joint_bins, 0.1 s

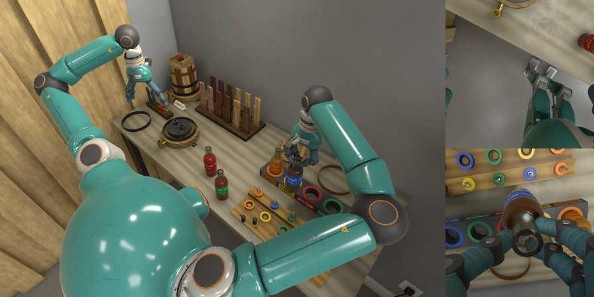R joints 109 60 -70 94 107 -99 -24, 477 -155 1106, 0 2 -100, 11 99 2, 11, tips 0 -12 144, 12 22 146, -12 11 145. L joints 123 111 -79 116 -60 110 -29, 306 398 1172, 0 -1 -100, 42 -91 1, 126, tips 0 75 145, 12 -74 147, -12 -74 147. Torso joints 468. Base. Camera -46 -370 1726, 47 51 -72, 70 -72 -5

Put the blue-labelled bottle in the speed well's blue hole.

123 134 128 123 125 129 113 0 128 128 128 128 128 128 128 128 128 128 128 128 128 128 128 128 255 128 128 128 128 128 128 128 128 128 128 128 128 128
